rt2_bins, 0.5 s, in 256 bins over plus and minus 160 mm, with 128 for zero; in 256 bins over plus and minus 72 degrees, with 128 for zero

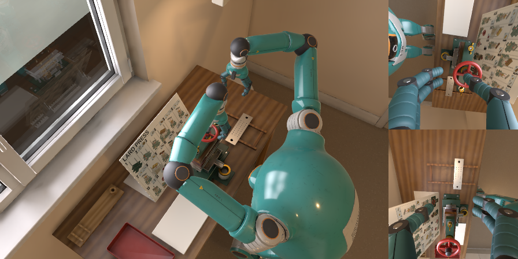R 397 -312 376, 0 -1 -100, -100 -1 0, 74, tips 0 -46 145, 12 45 147, -12 45 147. L 378 -65 386, -1 1 -100, 100 -1 -1, 37, tips 0 28 145, 12 -27 146, -12 -27 146. Base. Camera 109 608 1511, 26 -48 -84, -89 -45 -1

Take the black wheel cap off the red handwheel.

0 128 128 128 128 128 128 104 128 128 128 128 128 128 128 128 128 128 128 128 128 128 128 179 128 128 128 128 128 128 128 128 128 170 135 117
